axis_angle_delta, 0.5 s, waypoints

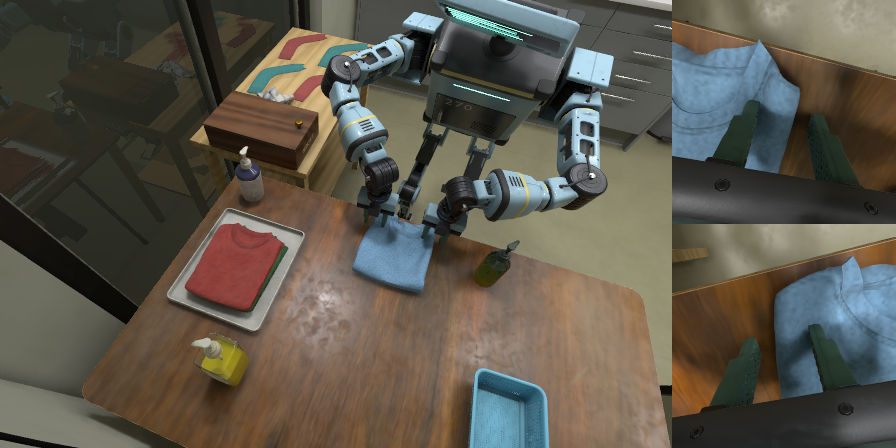R 587 -149 23, -1 5 -100, -10 99 6, 43. L 564 31 22, 1 -6 -100, -10 99 -7, 43. Base. Camera 1197 -29 871, -53 -22 -82, -43 90 4

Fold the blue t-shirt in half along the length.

right position: 0.0 0.0 -0.1; rotation: -0.62 0.43 -0.65 0.1
left position: 0.0 0.0 -0.4
base: 0.0 0.0 0.0
